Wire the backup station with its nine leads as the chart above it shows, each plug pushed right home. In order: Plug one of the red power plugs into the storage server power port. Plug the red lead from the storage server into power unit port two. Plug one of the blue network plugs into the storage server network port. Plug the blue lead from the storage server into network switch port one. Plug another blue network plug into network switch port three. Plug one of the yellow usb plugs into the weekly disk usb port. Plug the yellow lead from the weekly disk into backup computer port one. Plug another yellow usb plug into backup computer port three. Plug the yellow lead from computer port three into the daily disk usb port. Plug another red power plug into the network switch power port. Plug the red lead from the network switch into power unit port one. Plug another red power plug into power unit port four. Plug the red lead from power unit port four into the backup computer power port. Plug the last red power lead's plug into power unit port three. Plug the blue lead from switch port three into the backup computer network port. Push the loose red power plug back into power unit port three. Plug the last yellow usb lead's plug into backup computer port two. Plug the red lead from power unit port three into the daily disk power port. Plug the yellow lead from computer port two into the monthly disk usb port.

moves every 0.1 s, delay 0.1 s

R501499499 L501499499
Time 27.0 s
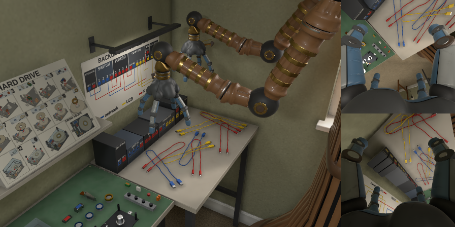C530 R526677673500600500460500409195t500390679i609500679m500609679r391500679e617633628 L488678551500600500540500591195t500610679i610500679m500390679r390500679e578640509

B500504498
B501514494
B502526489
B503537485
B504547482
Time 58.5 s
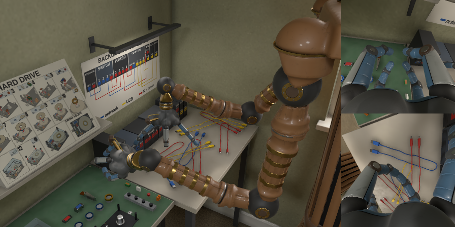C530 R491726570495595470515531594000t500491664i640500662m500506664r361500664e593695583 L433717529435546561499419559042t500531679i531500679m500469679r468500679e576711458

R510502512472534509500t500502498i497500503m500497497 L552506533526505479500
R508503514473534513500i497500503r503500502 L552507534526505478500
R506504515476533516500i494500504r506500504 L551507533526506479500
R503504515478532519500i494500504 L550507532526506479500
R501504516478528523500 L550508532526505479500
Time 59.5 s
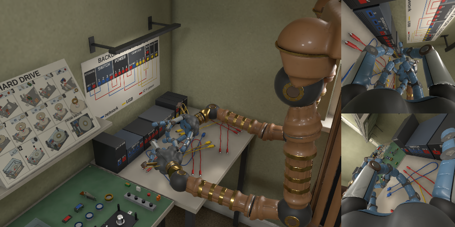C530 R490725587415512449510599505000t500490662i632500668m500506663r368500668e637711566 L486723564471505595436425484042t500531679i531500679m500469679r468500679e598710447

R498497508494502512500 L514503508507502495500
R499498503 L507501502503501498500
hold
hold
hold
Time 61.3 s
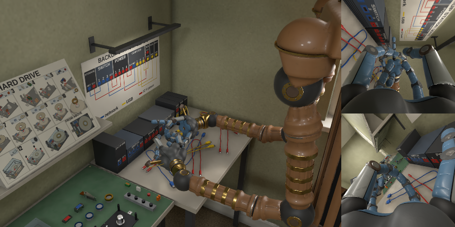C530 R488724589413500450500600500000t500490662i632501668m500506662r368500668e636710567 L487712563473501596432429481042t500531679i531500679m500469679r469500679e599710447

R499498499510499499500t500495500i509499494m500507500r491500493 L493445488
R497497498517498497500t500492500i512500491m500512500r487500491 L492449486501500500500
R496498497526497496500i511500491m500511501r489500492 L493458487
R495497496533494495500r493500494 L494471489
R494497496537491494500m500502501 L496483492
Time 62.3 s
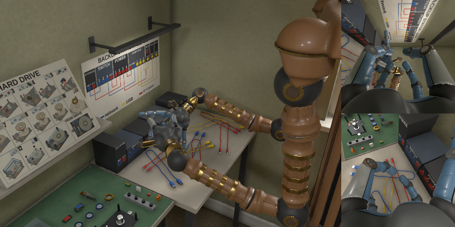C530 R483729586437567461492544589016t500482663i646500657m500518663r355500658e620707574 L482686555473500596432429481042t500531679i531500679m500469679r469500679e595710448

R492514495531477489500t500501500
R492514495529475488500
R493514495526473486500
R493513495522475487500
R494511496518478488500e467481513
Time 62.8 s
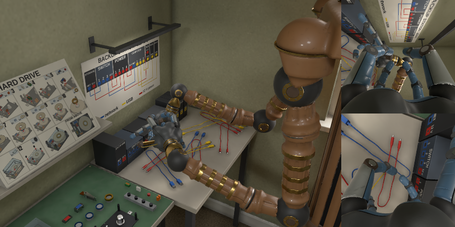C530 R479738584470593481451501587015t500483663i646500657m500518663r354500657e600699581 L482686555472500596432429480042t500531679i531500679m500469679r469500679e596710448

R496508497513484491500
R498505499508490494500
R501502498503495497500
R501499500
R501499500500500500500
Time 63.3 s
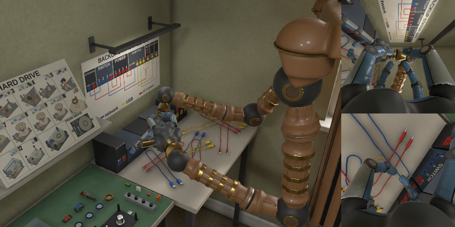C530 R478741584482598490436496577015t500483663i646500657m500518663r354500657e592694583 L482686555473500596432429480042t500531679i531500679m500469679r469500679e596710448

hold
R501500500
R500503499501500498500
R499507499502500496500
R498514498503501494500
R497519497504501492500
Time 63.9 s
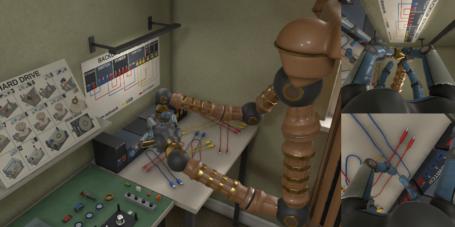C530 R477745584488599493436497577015t500483663i646500657m500518663r354500657e589692583 L482686555473500596432429480042t500531679i531500679m500469679r469500679e596710448

R497523497505500491500
R497523498505500492500
R498520498503500496500
R500514499501500499500
R502509500
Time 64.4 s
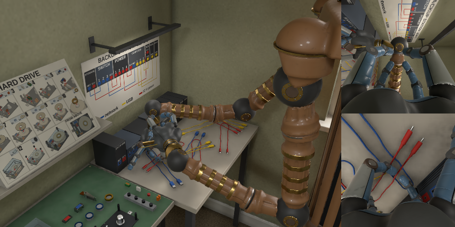C530 R476757583500600500436500577015t500483662i646500657m500518663r354500657e580686582 L482686555473500596432429480042t500531679i531500679m500469679r469500679e596710448

R501506500
R502505500500500500500m501500501
Rt500503501m501497501
hold
Rt500503502m501497502
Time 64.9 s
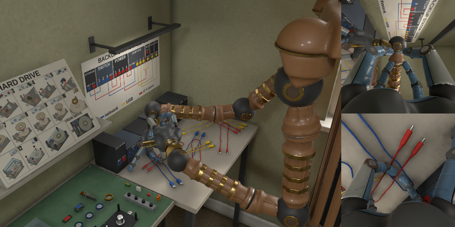C530 R475758583500600500436500577008t500486661i646500657m500514661r354500657e580686582 L482686555473500596432429480042t500531679i531500679m500469679r469500679e596710448

Rt500503502m500497502
Rt500503502m500497502
Rt500503501m500497501
Rt500503501m500497501
Rt500504501m500496501
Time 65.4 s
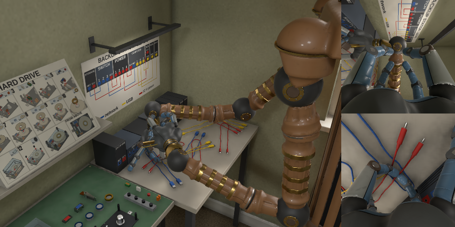C530 R475758583500600500436500577000t500491662i646500657m500510662r354500657e580686582 L482686555473500596432429480042t500531679i531500679m500469679r469500679e596710448

Rt500499501m500499501
Rt500504497i498500503m500493495r502500501
Rt500510492i495500505m500484488r505500504
Rt500515488i492500506m500478481r507500506
Ri492500506m500480483r508500506
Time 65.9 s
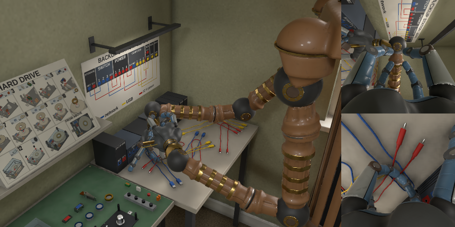C530 R475758583500600500436500577000t500494660i642500661m499507660r358500661e580686582 L482686555473500596432429480042t500531679i531500679m500469679r469500679e596710448

Rt500512490i492500506r508500506
Ri492500506r508500506
Rr508500506
hold
Ri492500506
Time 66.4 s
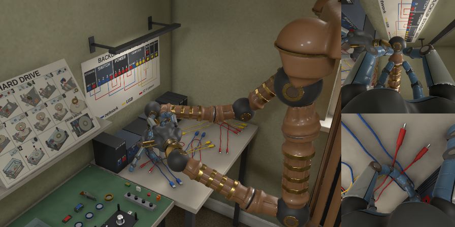C530 R475758583500600500436500577000t500493661i640500662m500507660r360500662e580686582 L482686555473500596432429480042t500531679i531500679m500469679r469500679e596710448

hold
hold
hold
hold
hold
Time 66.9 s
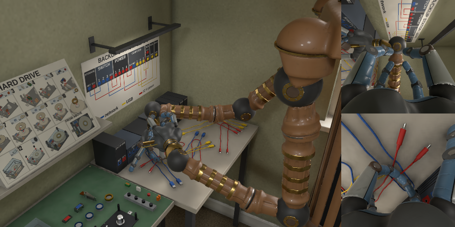C530 R475758583500600500436500577000t500493661i640500662m500507660r360500662e580686582 L482686555473500596432429480042t500531679i531500679m500469679r469500679e596710448

hold
hold
hold
R503498501
R504492502
R505484502i492500506r508500506
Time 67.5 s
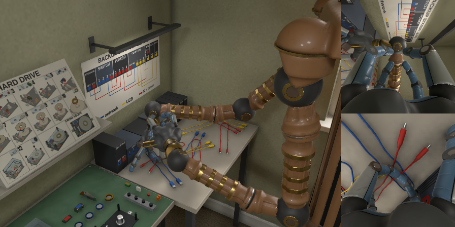C530 R476757583500600500436500577000t500493661i637500665m500507660r363500665e580687582 L482686555473500596432429480042t500531679i531500679m500469679r469500679e596710448

R505478503i492500505r508500505
R503479503i492500505r508500505
R503485502i492500505r508500505
R502492501i491500505r508500505
Ri492500504r508500504
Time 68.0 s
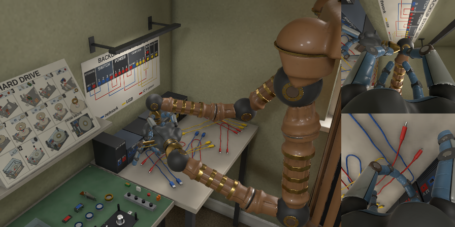C530 R477748584500600500436500577000t500493661i625500673m500507661r375500673e581687583 L482686555473500596432429480042t500531679i531500679m500469679r469500679e596710448

hold
Ri496500502
Ri496500501r504500501
Rr503500501
hold
hold
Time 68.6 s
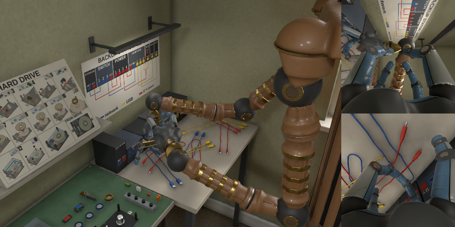C530 R477748584500600500436500577000t500493661i615500677m500507661r385500677e581687583 L482686555473500596432429480042t500531679i531500679m500469679r469500679e596710448

hold
R505499504500499500500 L501506500
R508499509 L501514500
R513499516500498500500 L502526500
R519499522500498500500 L502536500
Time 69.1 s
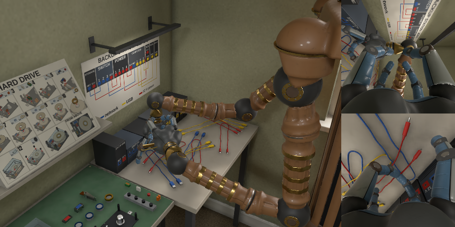C530 R480748588500600500435500576000t500493661i615500677m500507661r385500677e584689584 L482693555473500596432429481042t500531679i531500679m500469679r469500679e597710448

R523500527500497500500 L502546500
R525500530500496500500 L502551500
R527500531500496500500 L502548500
R527500532500497500500 L501540501
R526500532500497499500e517506512 L501529501
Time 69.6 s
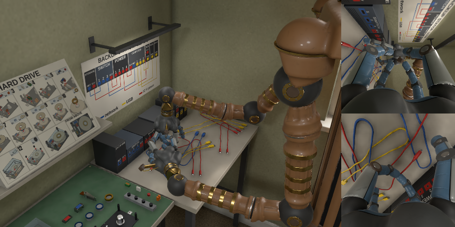C530 R494748605499600500430500571000t500493661i615500677m500507661r385500677e596695588 L482719555473499596432429480042t500531679i531500679m500469679r469500679e598710448

R525501531500496499500 L502518500
R523504528 L502508500
R521507524500498500500
R516510518501498500500 L501500499499500500500
R511512512501499499500
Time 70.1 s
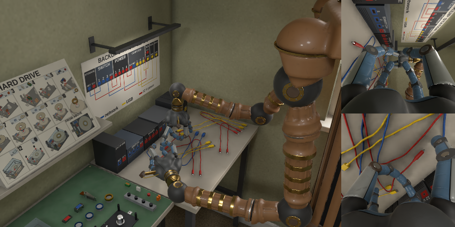C530 R505751619499600500426500567000t500493661i615500677m500507661r385500677e605698591 L483724555473500596432429481042t500531679i531500679m500469679r469500679e598710448

R507511507
R503507504i501500500r499500500 L500499500
R502503501t500506493i509500497m500488489r494500497
Rt500495499i515501493m500502498r486500493
Rt500487502i525501484m500512502r478500487
